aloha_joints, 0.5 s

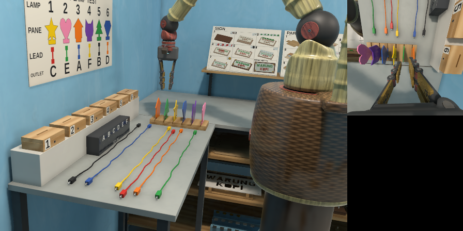R joints 29 37 20 79 0 44 55, 612 -321 186, -1 0 -100, 99 11 -1, 22. Torso joints 342. Base. Camera 206 1171 471, 23 -94 -27, -97 -25 6
[0.505, 0.645, 0.355, 1.380, 0.000, 0.764, 0.953, 0.17, 0.342, 0.000, 0.000, 0.000]

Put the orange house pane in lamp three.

[0.499, 0.673, 0.351, 1.351, 0.003, 0.763, 1.057, 0.17, 0.342, 0.000, 0.000, 0.000]
